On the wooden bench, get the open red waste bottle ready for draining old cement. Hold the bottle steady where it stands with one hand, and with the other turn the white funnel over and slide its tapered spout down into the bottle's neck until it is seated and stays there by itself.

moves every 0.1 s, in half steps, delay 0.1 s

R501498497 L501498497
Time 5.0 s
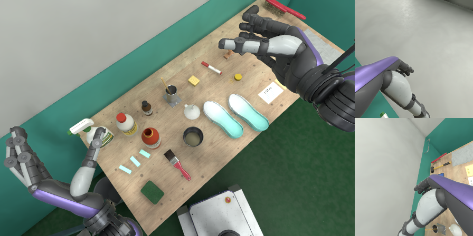C570 R541619362413513547548538579168t526482716i537682718m507683719r478684713l451681680e677665326 L416636288494483598590541513168t526518716i537318718m507317719r478316713l451319680e445774170

R502492496 L501494497e522502514
R502482496e508488497 L501484497e555502533
R501470494e512470497 L502470496e578492545
R504458495e513458494 L503458493e584478547
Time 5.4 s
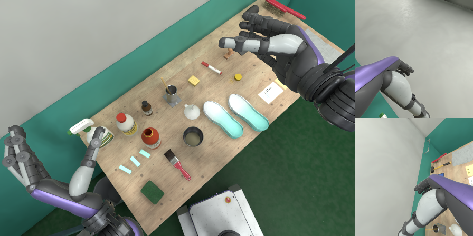C570 R541617362413513547548538579168t526482716i537682718m507683719r478684713l451681680e677663326 L416634289494483598590541512168t526518716i537318718m507317719r478316713l451319680e450774172

R504450495e511450495 L501450494e581466550
R502442496e508446494 L499444496502498499500e574458554
R501448497e504454495 L501448497e563458545
R499454496e502460496 L499452496e556458537
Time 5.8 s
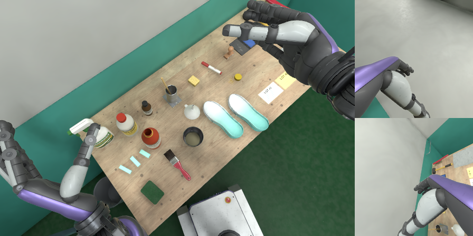C570 R541606362413512547548538579168t526481716i537682718m507683719r478684713l451681680e680650324 L416624288494483598590542512168t526518716i537318718m507317719r478316713l451319680e464767181

R503502501501500502500e500516500 L499504506500500500500
Re500514500
hold
L499498510498500501500
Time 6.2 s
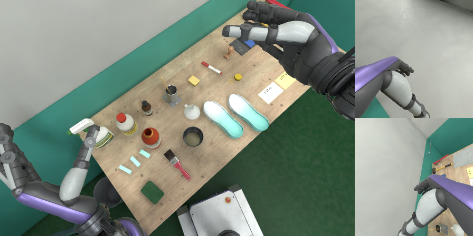C570 R542607362413513547548538579168t526481716i537682718m507683719r478684713l451681680e681651324 L416624287494483598590541513168t526519716i537318718m507317719r478316713l451319680e465767181

hold
L501500497t500498501i500502501m500503500r500502500l500502501
R507510503497500502500 L492508491t500490501i500511501m500511500r500511500l500508504e488504482
R519520504494498506500 L480516492t500489501i500512501m500512500r500512500l500508504e459504456
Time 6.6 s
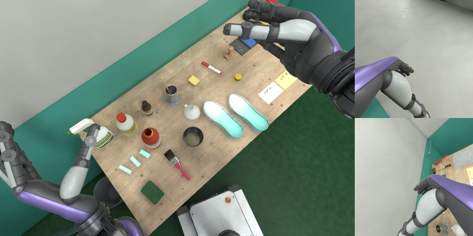C570 R542607362413513547548538579168t526481716i537682718m507683719r478684713l451681680e681650324 L416625288494484599590542512168t527517717i537319719m507319719r478317713l451321681e464766181

R540536507491496511500 L461524485t500485501i500512500m500512500r500512500e438504428
R558554515484496515500 L443536480t500487500i500511500m500512500r500512500e452508417
R570568518479494519500 L437552477499500498500t499497500i500501500m500501500r500506500l500505503e477514419
R577572519477492520500 L441562477t500488501i500506501m500504500r500507500l501509504e501518425
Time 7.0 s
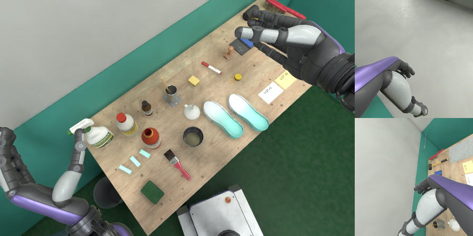C570 R551616365411509544542550575168t526481716i537682718m507683719r478684713l451681680e690659323 L407631285495484599590542511137t527499718i537336720m507335719r478334713l451328684e453768167

R582568515474492519500 L450572471498498497500t500498500i500504500m500504500l500497499e521522431
R584560511473494520500 L458576470496496493500t500487501i500507500m500505500l500499500e534522439
R580554509472494519500 L460580469494496492500t500503499i500498499m500501500l500497499
R578550506471496517500 L462582472496496493500t500498500i500500499m500502500l500507503
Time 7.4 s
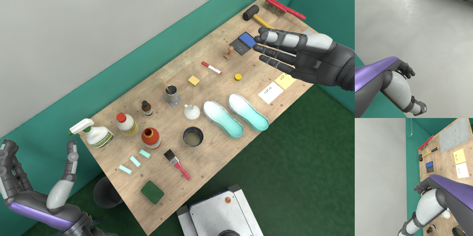C570 R567630368407501538528570565168t526481716i537682718m507683719r478684713l451681680e714675313 L396647280496486599591540510125t527491718i537341720m507338719r478339713l451329685e453771146

R574544504469496515500 L465582473494496494500t500506499i500499500l500507503
R570540501469498515500 L466576474494496494500i500501500m500502500e528510460
R568536498469498515500 L474558479496496493500e518506473
R565532497469498515500 L483540485497498495500t500501500e512504492
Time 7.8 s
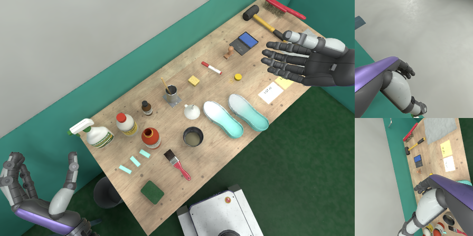C570 R582640368406497535515587547168t526481716i537682718m507683719r478684713l451681680e734682301 L389664275494490599592538509130t526496718i537340719m507340719r478339713l452338689e460774130

R560530496469500515500 L492518491e507502510
R556530494471500514500 L497504495e500502522
R552528492471500514500 Le495500525
R551526490469502515500
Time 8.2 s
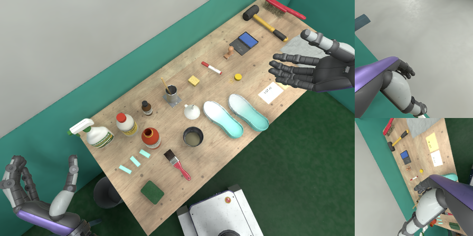C570 R595646367407493536502597525168t526481716i537682718m507683719r478684713l451681680e748684288 L387668274494490599593536509130t526496718i537340719m507340719r478339713l452338689e462775125

R547526491469504515500
R543526488471504517500
R537526487471504517500
R535528484471504517500
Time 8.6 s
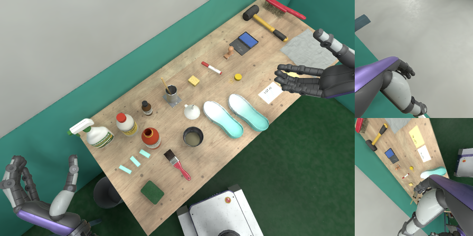C570 R604651365409489541488599502168t526481716i537682718m507683719r478684713l451681680e759683277 L387668274494491599593536509130t526496718i537340719m507340719r478339713l452338689e462775126

R531530485472506519500
R528532484473508518500e527494465
R524534482475510517500e522484471
R523532480478508514500e515506476
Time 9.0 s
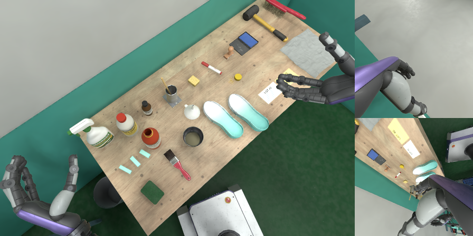C570 R609657363414485549473595481168t526481716i537682718m507683719r478684713l451681680e768678266 L387668274494491599593536509130t526496718i537340719m507340719r478339713l452338689e462775126

R520536480478508514500e499532488
R515534483479508516500e496546491
R507534481481508515500
R502526482486508512500
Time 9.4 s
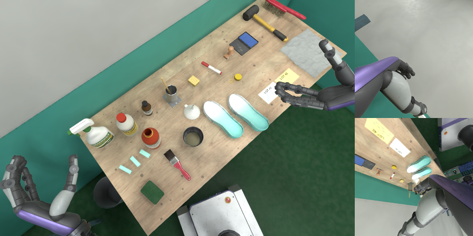C570 R611664361419483557460586469168t526481716i537682718m507683719r478684713l451681680e773677257 L387668274494491599593536509130t526496718i537340719m507340719r478339713l452338689e462775126

R503518483491506508500e497512502
R506510487495502503500
hold
hold
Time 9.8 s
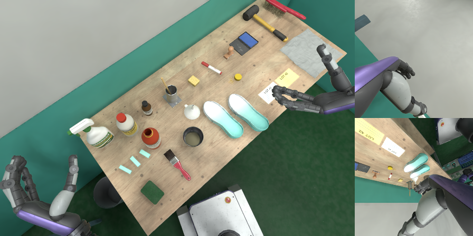C570 R611668359423483561454582465168t526481716i537682718m507683719r478684713l451681680e774681254 L387668274494491599593536509130t526496718i537340719m507340719r478339713l452338689e462774126

hold
hold
hold
L501498494
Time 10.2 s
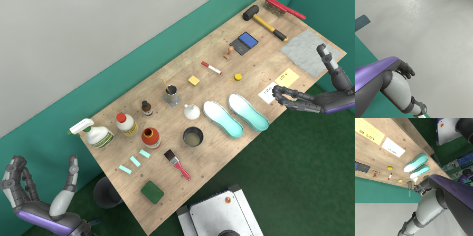C570 R611668359422483561455582465168t526481716i537682718m507683719r478684713l451681680e774680254 L387668274494491599593536509130t526496718i537340719m507340719r478339713l452338689e462774126

R509498492
L501496494
R506498491
hold
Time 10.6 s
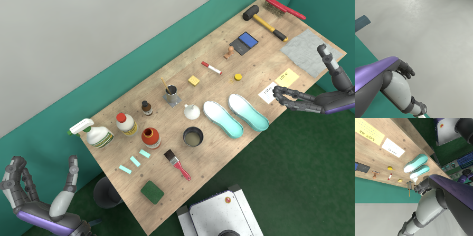C570 R611668359422483561455582465168t526481716i537682718m507683719r478684713l451681680e774681254 L387668273494491599593536509130t526496718i537340719m507340719r478339713l452338689e462774125

hold
R507500493 L501500497
L501500497
R507502493e493494512 Le503492515
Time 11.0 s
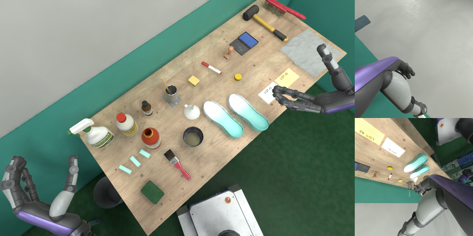C570 R611668359422483561455582465168t526481716i537682718m507683719r478684713l451681680e774680254 L387668273494491599593536509130t526496718i537340719m507340719r478339713l452338689e462774125

Re492488510 Le511486512
Re492484510 Le516480509
Re492480510 Le519478507
R506500494e492480510 Le522474507
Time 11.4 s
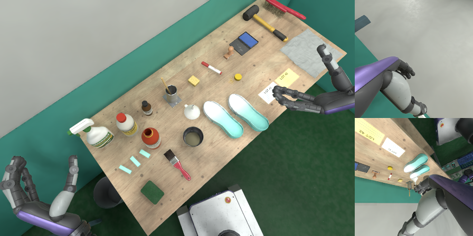C570 R611668359422483561455582465168t526481716i537682718m507683719r478684713l451681680e774679253 L387668273494491599593537509130t526496718i537340719m507340719r478339713l452338689e464772124

Re492476510 L501502497e523470506
Re491474508 Le525468505
Re491476508 Le524466508
Re489476509 Le523464509
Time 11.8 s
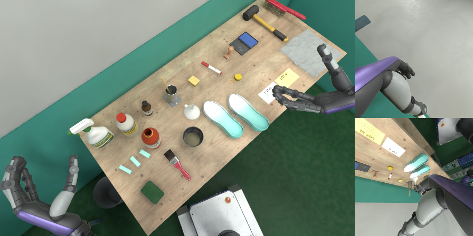C570 R611668359422483561455582466168t526481716i537682718m507683719r478684713l451681680e774675251 L387668273494490599593537509130t526496718i537340719m507340719r478339713l452338689e471765121

Re488478511 Le523464509
Re488478511 Le521464510
R507498496e489480512 Le519464511
Re487480513 Le519464514
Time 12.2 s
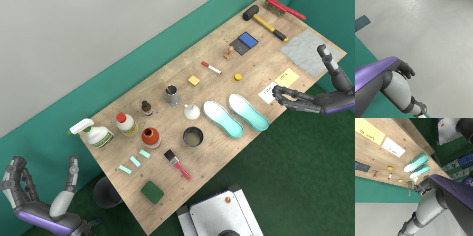C570 R611668359422482560455582466168t526481716i537682718m507683719r478684713l451681680e774669249 L387668273494491599593537509130t526496718i537340719m507340719r478339713l452338689e477757118

Re486482512 L501498497e516464513
Re486486514 Le512468514
R506498494e486492514 Le508474516
R506498494498502501500e485496517 L499498496e502480518
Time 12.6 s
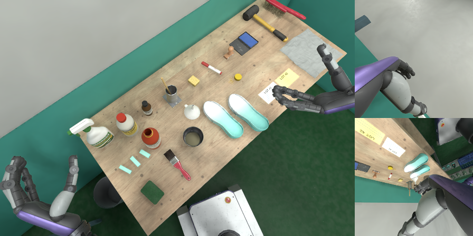C570 R611668359422483560455582465168t526481716i537682718m507683719r478684713l451681680e774664247 L387668273494491599593537509130t526496718i537340719m507340719r478339713l452338689e483750116

Re485500517 Le498484518
R506496494
L501496497
R507498496
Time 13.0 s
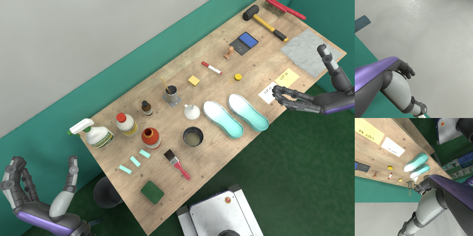C570 R611668359423482561454582465168t526481716i537682718m507683719r478684713l451681680e774661246 L387668273494491599593536509130t526496718i537340719m507340719r478339713l452338689e485746115

hold
hold
hold
hold
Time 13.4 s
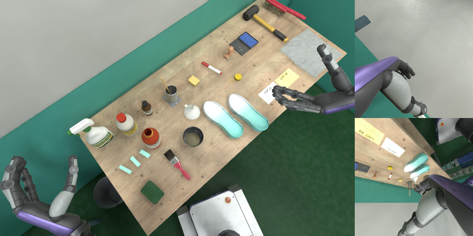C570 R611668359423483561454582465168t526481716i537682718m507683719r478684713l451681680e774661246 L387668273494491599593536509130t526496718i537340719m507340719r478339713l452338689e485746115

Rr500499500
Ri502500500m501500500r500473502l501492504
Ri504500500m502500500r501425485l503453510
Ri504500500m503500500r503393436l511400484
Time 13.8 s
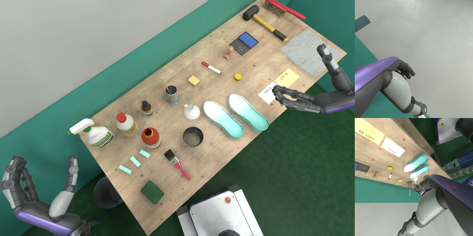C570 R611668359423483561454582465168t526482716i538682718m508683719r478667714l452676683e774661246 L387668273494491599593536509130t526496718i537340719m507340719r478339713l452338689e485746115

Rm503500500r504419408l511398435
Rr502465424l507441418
Rr501496465l502486446
Rr501500491l501503479
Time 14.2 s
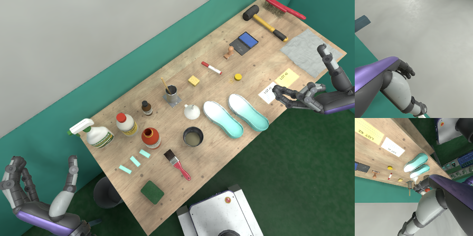C570 R611668359423482561454582465168t526481716i541682718m511683719r482570622l462566616e774661246 L387668273494491599593536509130t526496718i537340719m507340719r478339713l452338689e485746115

Rt500502501i500495501m500497500r501501496l501502493 L501500497
R503504498498500504500t500510502i500486501m500489500 L506502498499500498500
R501512502496502508500t500511502i500486501m500488500 L513506501498500497500
R498528508491502518500t500512501i501489500m500488500 L526512507495500496500
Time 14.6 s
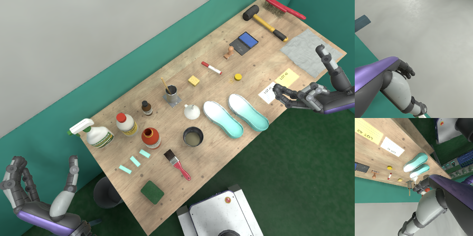C570 R611668360423482561453580464160t527488718i541672720m511676719r483570616l463569605e774662246 L388668273494492599593536509130t526496718i537340719m507340719r478339713l452338689e485746115

R496540512486504526500t500510500i501489500m500488500e450610497 L537520512492500496500
R494546513485506532500t500509500i500489500m500488500e439626488 L548528514491500494500
R493546514483506533500t500509500i500489500m500488500 L553530515493500493500
R492548510482508534500t500510500i500489500m500488500 L556534516490502492500
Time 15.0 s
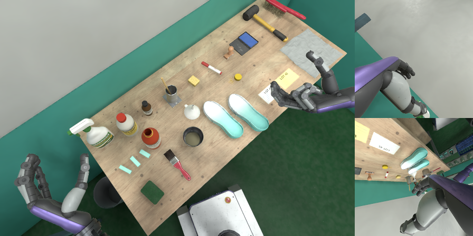C570 R609676363429475566438566458132t527501718i542657720m511661719r483570616l463569605e767680242 L396674276493498600594532508130t526496718i537340719m507340719r478339713l452338689e492746116

R491542508480510532500t499509500i500489500m500488500 L557534517489502491500e522504519
R488538503479512530500t500509500i500489500m500488500 L558532515489504491500e520502516
R486532500478514529500t500509500i500489500m500488500 L558534512490504492500e524502518
R481528496477516527500t500509500i500488500m500488500 L559534513490504492500e518500512
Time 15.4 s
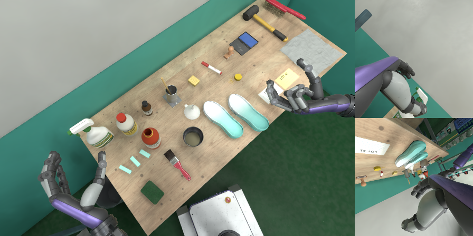C570 R607685366441469574421541454106t526512718i542643720m511646719r483570615l463569604e754703233 L408682280492506600597525506130t526496718i537340719m507340719r478339713l452338689e504747118

R472524494475518524500t500509500i500488500m500488500 L559534513488504493500e497500502
R464518493476520521500t500509500i500488500m500488500 L559532513488504493500e476500492
R455512489475518517500t500509500i500494500m500489500 L557534510490504492500e457502485
R459508489477514513500t500510500i500495500m500495500 L549530508491506494500e448502487
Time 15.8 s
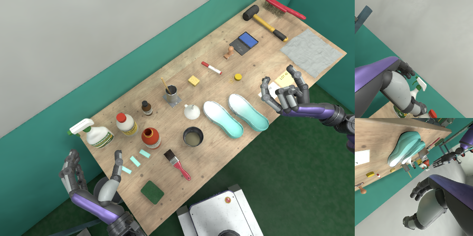C570 R601691367458475587409518462080t527523718i542628720m511630719r483570615l463569604e747712228 L420690283492515599598520505130t526496718i537340719m507340719r478339713l452338689e511746117

R466504489482508509500t500511500m500497500 L542524508492506496500e441502491
R472502490484504506500t500511500 L534518508494506494500e439502495
R471504493484504506500t500506499i500496499m500495499r500500499l501500499e505426602 L532518505494506494500e440502497
R465506497478504507500i500499500m500499500r499500500l501500500e479464584 L540524507492506496500e435502495
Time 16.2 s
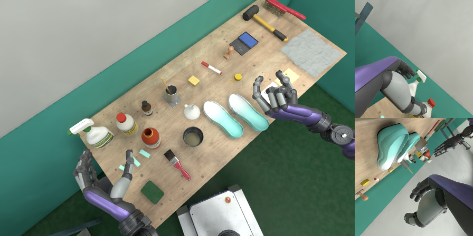C570 R594693367471483594404505472063t527536718i542625720m511626719r483570615l463569604e755696246 L429696284493520598599515504130t526496718i537340719m507340719r478339713l452338689e509746113

R453516495473504510500t500502500i500501500r500500501e459500568 L550530507491506494500e428504497
R450520497469506511500i500502500r500500501e448508566 L556532508491506494500e426502501
R447524499466504513500e442510565 L557534510490506492500e418500506
R442524500464504514500 L559534509490506492500e410500512
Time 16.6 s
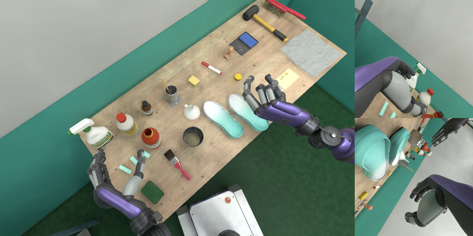C570 R585698367480500598402491480060t527538718i542625719m511625719r483570616l463569605e749694258 L440702286495526596599511502130t526496718i537340719m507340719r478339713l452338689e502746109

R442524500463504513500 L560534508488506493500e404498518
R445520500464502512500 L562534507487508492500e403496524
R445516500463502510500 L564532506489508491500e406496529
R443516502461502509500 L557530503490508492500e432498531
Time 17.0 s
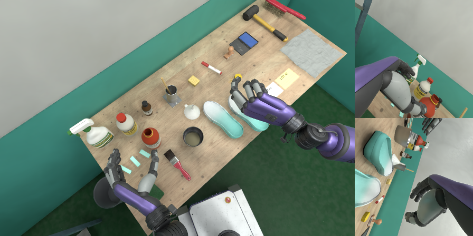C570 R572705368484524596403477490060t527539718i542625719m511625719r483570616l463569605e736697269 L453710287496533594600505502130t526496718i537340719m507340719r478339713l452338689e491745109

R443512502461504509500 L549526501491508494500e449500531
R446508502461504509500 L537516502492508496500e447498533
R448506501461502509500 L526510500495506496500e449498531
R449500503462502508500 L512506499496506498500e457498526
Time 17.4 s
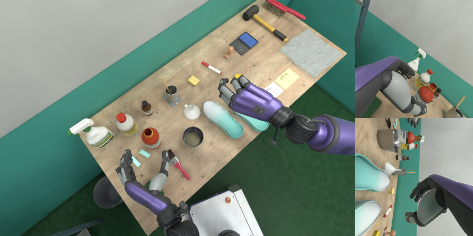C570 R559710368486549586405470502060t527539718i542625719m511625719r483570616l463569605e723696281 L462715287499538592600501501130t526496718i537340719m507340719r478339713l452338689e484745111

R451502502461502507500 Le469498523
R453500502461502507500
R456498503461500507500
R458496502461500507500
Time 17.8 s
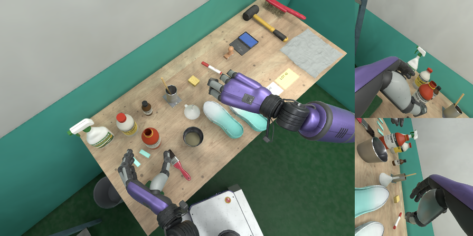C570 R548713368486571569406469513060t527539718i542625719m511625719r483570616l463569605e710692292 L463716287501539592600500499130t526496718i537340719m507340719r478339713l452338689e481745112

R462494504462502508500
R462494501461502507500
R465494502461502507500
R468492502461502507500
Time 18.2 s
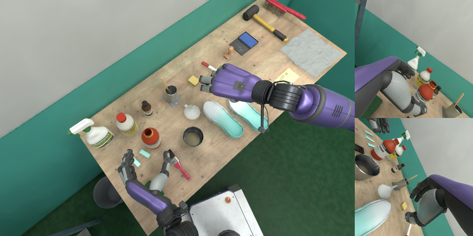C570 R538714367484588546407472523060t527539718i542625719m511625719r483570616l463569605e699686301 L463716287501539592600500499130t526496718i537340719m507340719r478339713l452338689e480744112

R471494500462502508500
R473494499464502507500
R474494500463502505500
R474494500463500505500
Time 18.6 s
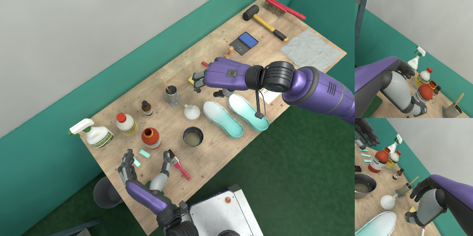C570 R530715365482597518408477531060t527539718i542625719m511625719r483570616l463569605e689682306 L463716287501539592600500499130t526496718i537340719m507340719r478339713l452338689e480744112

R474494498464500507500
R476494497464502507500
R478494496463504505500
R479498497464502504500
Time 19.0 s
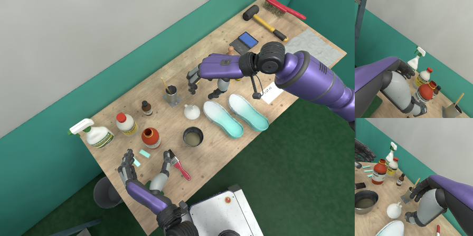C570 R524714363479597489408484536060t527539718i542625719m511625719r483570616l463569605e679679309 L463716287501539592600500499130t526496718i537340719m507340719r478339713l452338689e480744112

R481500496469502504500
R485498496476502504500
R489494495485502503500
R496494493494502502500
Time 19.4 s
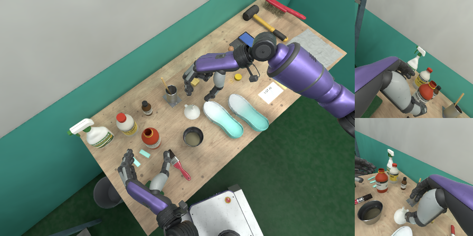C570 R520714361476591467408490538060t527539718i542625719m511625719r483570616l463569605e669679310 L463716288501539592600500499130t526496718i537340719m507340719r478339713l452338689e480744112

hold
R502498499
R502498499
hold
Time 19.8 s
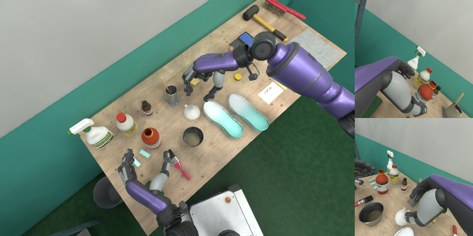C570 R519713360476591466408490539060t527539718i542625719m511625719r483570616l463569605e668679310 L463716287501539592600500499130t526496718i537340719m507340719r478339713l452338689e480744112

hold
hold
L503500498
hold
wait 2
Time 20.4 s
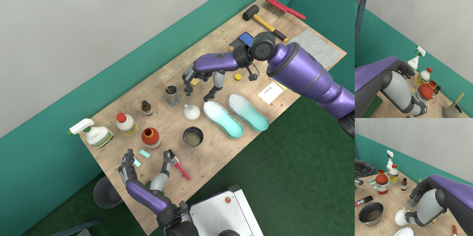C570 R519713360476591466408490539060t527539718i542625719m511625719r483570616l463569605e668679310 L464716288501539592600500499130t526496718i537340719m507340719r478339713l452338689e480744112

R501502497500504500500t500506500i500496500m500495500 L501502504t500495500i500505500m500505500r500505500l500506502
R500508493500510500500 L500506514
R499518488500516500500t500506500i500496500m500495500 L500514529t500495500i500505500m500505500r500505500l500505501e494506549
R497526485500520500500t499505500i500496500m500495500 L499520539t500495500i500505500m500505500r500505500l500502499e494508557
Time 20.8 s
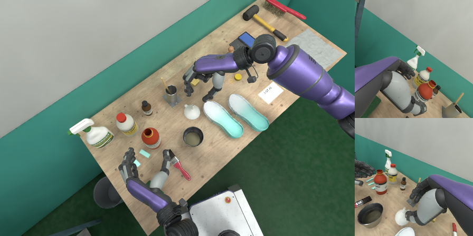C570 R519715360474591467411491544051t527544718i542622719m511620719r483570616l463569605e669680310 L463717290501539592600500498122t526492718i537344719m507344719r478343713l453347692e480745113

R492536481500520500500t499505500i500496500m500495500 L499524549t500495500i500505500m500505500r500505500e496508563
R488544479501516502500t500505500i500496500m500495500 L498526554t500495500i500505500m500505500r500505500e495506568
R487546480501510502500t500505500i500496500m500495500 L498526554t500495500i500505500m500505500r500505500l499503499e473500571
R487548480t500505500i500496500m500495500 L499524549t500495500i500505500m500505500r500505500l499506500e453496567
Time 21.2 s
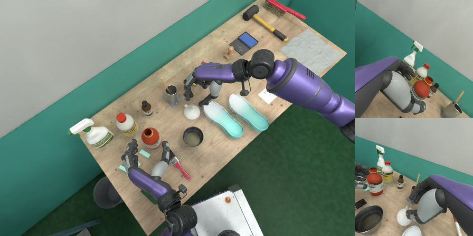C570 R517723357470591471418490556040t526550718i542617719m511615719r483570616l463569605e674686306 L463723302501539592600500498111t527487718i537350719m507350719r478349713l452348691e480746122

R486540483t500505500i500496500m501495500 L497518538500500500500t500495500i500505500m500505500r500505500l500506500e462496559
R488530486t500505500i500496500m501495500 L499512527t500496500i500505500m500505500r500505500l500506500e480498547
R493516490t500505500i500496500m500495500 L501506516t500496500i500505500m500505500r500505500l500506500
R497508492t500505500i500496500m500495500 L503500508t500496500i500505500m500505500r500505500l500506500
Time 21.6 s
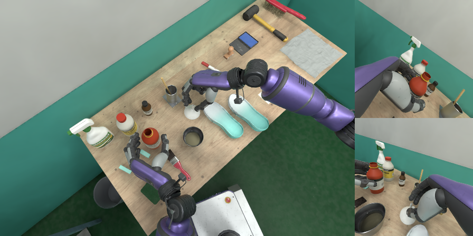C570 R514732354469591471418490556028t527556718i542612719m511608719r483570616l463569605e673690303 L463727310501539592600500499099t526481718i536356719m507356719r478355713l452357691e474745130

Rt500505500i500496500m500495500 L500500500t500496500i500505500m500505500r500505500l500506500
Rt500505500i500496500m500495500 Lt500496500i500505500m500505500r500505500l500506500
Rt500505500i500495500m500495500 Lt500496500i500505500m500505500r500505500l500506500
Rt499505500i500495500m500495500 Lt500496500i500505500m500505500r500505500l500506500
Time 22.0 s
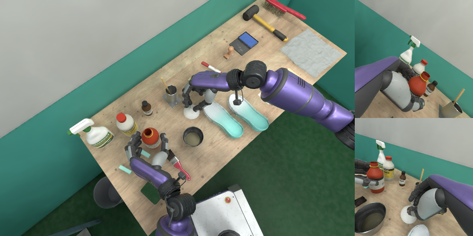C570 R514733354469591471418490556016t527562718i542607719m511602719r483570616l463569605e673691303 L462727310501539592600500498088t527477718i536363719m507363719r479362713l452364691e474745131

Rt499505500i500495500m500495500 Lt500495500i500505500m500505500r500505500l500506500
Rt500505500i500495500m500495500 Lt500495500i500505500m500505500r500505500l500506500
Rt500506500i500495500m500495500 L502498499t500495500i500505500m500505500r500505500l500506500
Rt500500499i500495500m500500499 Lt500495500i500505500m500505500r500505500l500505500
